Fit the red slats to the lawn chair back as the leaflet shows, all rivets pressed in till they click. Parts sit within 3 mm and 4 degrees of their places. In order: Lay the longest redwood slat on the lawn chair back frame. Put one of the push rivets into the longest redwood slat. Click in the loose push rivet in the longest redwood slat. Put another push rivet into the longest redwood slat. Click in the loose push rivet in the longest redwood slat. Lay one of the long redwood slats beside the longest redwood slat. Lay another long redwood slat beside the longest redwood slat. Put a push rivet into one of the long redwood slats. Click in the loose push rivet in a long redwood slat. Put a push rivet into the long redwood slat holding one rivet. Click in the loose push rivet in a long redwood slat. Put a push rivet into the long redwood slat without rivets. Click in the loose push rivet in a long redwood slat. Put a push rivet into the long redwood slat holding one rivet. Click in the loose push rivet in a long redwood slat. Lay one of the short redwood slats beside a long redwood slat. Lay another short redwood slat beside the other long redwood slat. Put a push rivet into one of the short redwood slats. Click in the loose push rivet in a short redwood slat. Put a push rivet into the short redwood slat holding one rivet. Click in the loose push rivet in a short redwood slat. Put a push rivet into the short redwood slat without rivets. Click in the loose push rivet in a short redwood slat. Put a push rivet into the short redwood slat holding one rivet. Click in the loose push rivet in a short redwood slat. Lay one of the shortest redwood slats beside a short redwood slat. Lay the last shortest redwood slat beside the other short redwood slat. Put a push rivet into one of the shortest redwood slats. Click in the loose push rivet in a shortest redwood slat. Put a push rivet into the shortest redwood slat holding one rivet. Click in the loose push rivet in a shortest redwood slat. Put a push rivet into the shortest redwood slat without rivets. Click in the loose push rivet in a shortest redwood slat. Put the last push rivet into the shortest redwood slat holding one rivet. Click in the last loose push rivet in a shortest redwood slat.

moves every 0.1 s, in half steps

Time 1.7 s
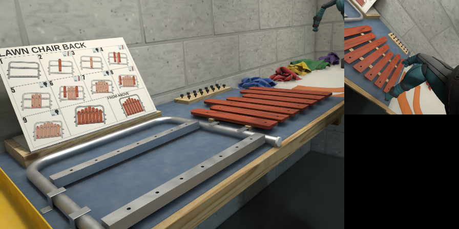C516 R629507483500600500434500575081t513490603i518589604m503590605e670465390

R501500502
R499504503
R499516503e500516500
R498534501e500534500
R500554500e500550500
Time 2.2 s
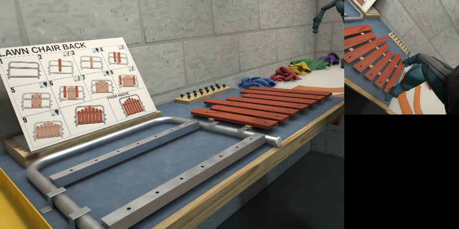C516 R629509483500600500434500576081t513490603i518589604m503590605e670467390

R500564500e500556500
R501564502e500556500
R499562503e500556500
R499556503e500556500
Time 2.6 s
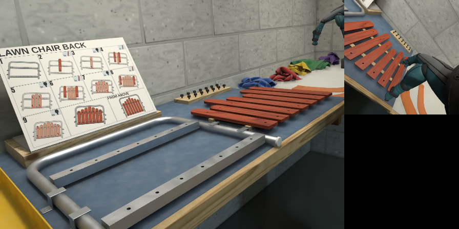C516 R629520483500600500434500575081t513490603i518589604m503590605e670476390

R499556503e500556500
R501552502e500556500
R501544502e500556500
Re500540500
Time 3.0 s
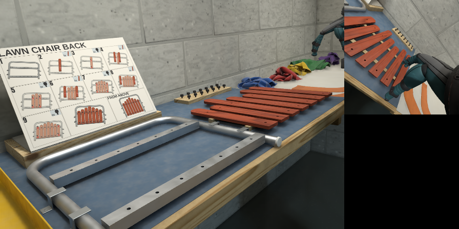C516 R629529483500600500434500575081t513490603i518589604m503590605e670485390

hold
hold
hold
hold
B506501500
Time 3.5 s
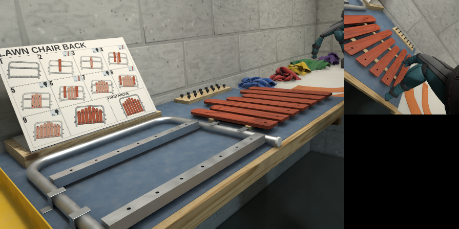C516 R629530483500600500434500575081t513490603i518589604m503590605e670488390

B518503501
B533505502
R494504505 B545506503
B555508503
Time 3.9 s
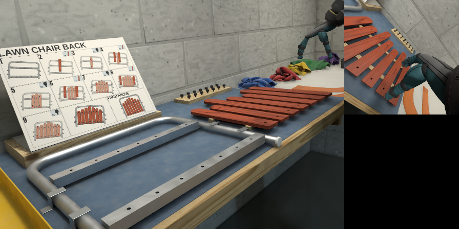C516 R620530490500600500434500575081t513490603i518589604m503590605e662487398

B563509504
B567510504
B566510504
B562509503
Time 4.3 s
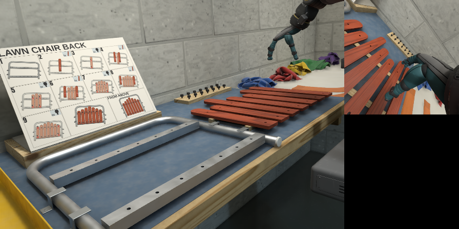C516 R597530509500600500433500574081t513490603i518589604m503590605e642488414

B555508503
B545506503
B532505502
B518503501
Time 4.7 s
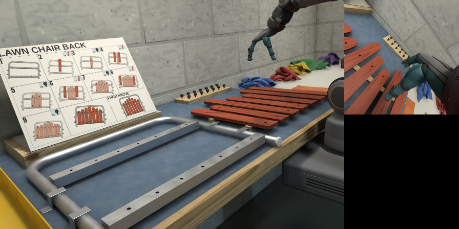C516 R583530519500600500433500574081t513490603i518589604m503590605e627488426

hold
hold
hold
hold
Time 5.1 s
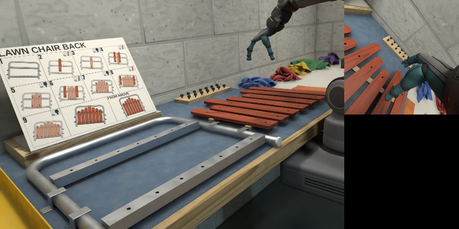C516 R583530519500600500433500574081t513490603i518589604m503590605e626488427

hold
R498502501499498498500
R492506493497486495500
R481516483495468489500
R467526467492442484500
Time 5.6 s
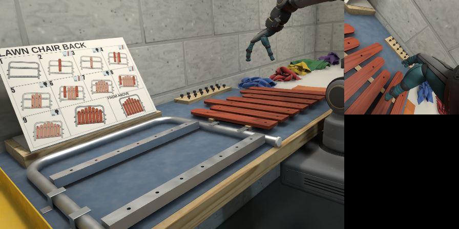C516 R582531518502600499428502570081t513490603i518589604m503590605e626487428

R453534454489418481500
R443536441490396483500
R436536431488378488500
R435532425489368496500
